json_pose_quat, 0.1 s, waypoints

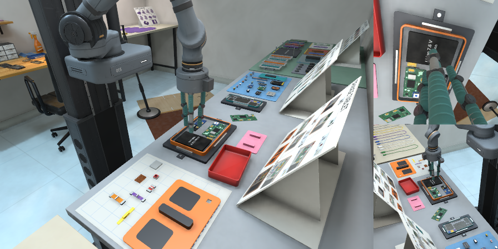R 442 22 81, 0 -1 -100, -57 -82 1, 41. Base. Camera 800 -538 488, -48 71 -52, 83 55 -2
{"arm": {"position": [0.442, 0.022, 0.081], "rotation": [0.004, 0.955, -0.298, -0.001], "gripper": 0.041}, "base": [0.000, 0.000, 0.000]}

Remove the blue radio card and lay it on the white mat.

{"arm": {"position": [0.454, 0.083, 0.079], "rotation": [0.001, 0.918, -0.396, -0.001]}, "base": [0.000, -0.001, 0.000]}
